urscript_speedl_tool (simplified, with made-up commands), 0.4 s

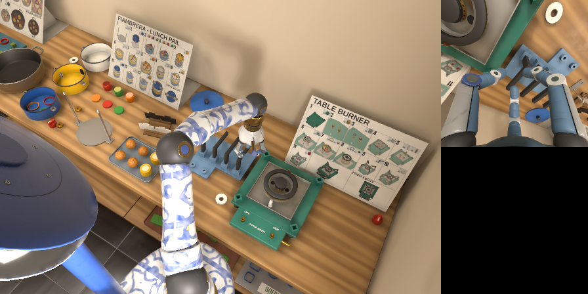R 111 1065 743, -1 100 0, -89 -1 45, 34, tips 0 -25 147, 22 12 147, -22 12 147. Base. Camera 2079, 1 81 58, 100 -1 0

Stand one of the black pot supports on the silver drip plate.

speedl(in_tool([-0.016, 0.065, 0.071, -0.01, 0.00, 0.18]), a=5)
rq_move(212)
set_thumb([0.000, 0.013, -0.004])
set_index([-0.016, -0.008, -0.006])
set_middle([0.015, -0.008, -0.006])
set_base([0.000, 0.000, 0.000])
